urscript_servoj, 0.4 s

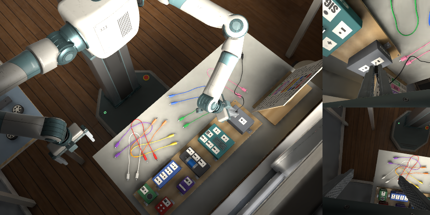R joints -5 108 9 129 -73 81 -140, 394 -456 353, 0 0 -100, 0 100 0, 128. L joints 80 21 -110 90 55 -93 137, 675 210 92, 29 51 -81, -86 50 0, 11. Torso joints 804. Base. Camera 937 -375 1589, -33 21 -92, 68 73 -7
servoj([-0.0800, 1.8909, 0.1494, 2.2510, -1.2807, 1.4194, -2.4471]) # right
rq_move(0) # right
servoj([1.4045, 0.3697, -1.9149, 1.5742, 0.9531, -1.6175, 2.3931]) # left
rq_move(233) # left
set_torso([0.804])
set_base([0.000, 0.000, 0.0000])

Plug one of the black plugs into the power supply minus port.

servoj([-0.0855, 1.8937, 0.1524, 2.2494, -1.2798, 1.4167, -2.4476]) # right
servoj([1.3841, 0.3646, -1.9192, 1.5543, 0.9371, -1.6026, 2.3925]) # left
rq_move(255) # left
set_base([0.000, 0.000, -0.0004])
